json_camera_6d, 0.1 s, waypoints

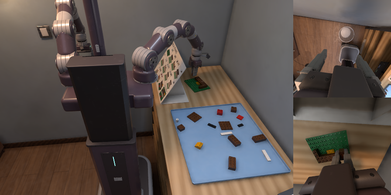R 349 -178 1531, 3 78 62, -32 -58 75, 14. L -429 -264 1483, 4 79 61, 100 -5 0, 94. Base. Camera 886, -4 -79 -62
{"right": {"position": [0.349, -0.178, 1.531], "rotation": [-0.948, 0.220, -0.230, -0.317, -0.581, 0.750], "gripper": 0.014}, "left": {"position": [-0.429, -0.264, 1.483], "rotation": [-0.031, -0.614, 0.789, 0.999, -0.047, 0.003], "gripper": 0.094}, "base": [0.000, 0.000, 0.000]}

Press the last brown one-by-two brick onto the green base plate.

{"right": {"position": [0.349, -0.171, 1.540], "rotation": [-0.947, 0.222, -0.231, -0.319, -0.581, 0.749], "gripper": 0.000}, "left": {"position": [-0.429, -0.264, 1.483], "rotation": [-0.031, -0.615, 0.788, 0.999, -0.048, 0.002], "gripper": 0.094}, "base": [0.001, -0.001, 0.001]}
